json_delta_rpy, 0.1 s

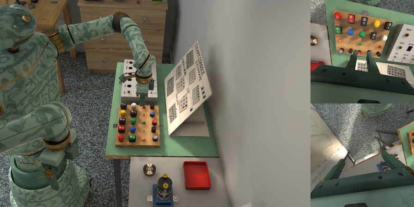R 424 -308 259, 0 0 -100, 0 100 0, 110. L 516 171 141, -1 1 -100, -22 98 1, 27. Base. Camera 763 -707 969, -15 72 -68, 96 26 5

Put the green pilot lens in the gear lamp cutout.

{"left": {"position": {"x": 1.6, "y": 1.3, "z": -20.2}, "rotation": {"roll": 0.1, "pitch": -0.3, "yaw": 1.0}}}
